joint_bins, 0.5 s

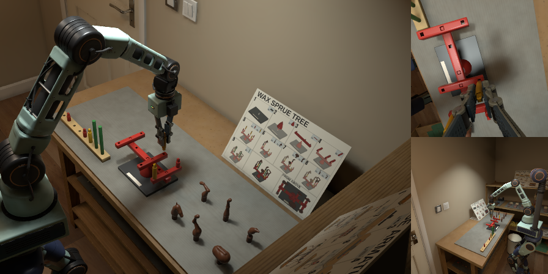R joints 3 27 17 103 -10 51 -79, 503 93 179, 0 0 -100, 99 15 0, 14. Torso joints 370. Base. Camera -68 -945 1164, 45 63 -63, 85 -53 8

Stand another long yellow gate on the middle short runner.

128 131 127 129 127 124 129 0 128 128 128 128
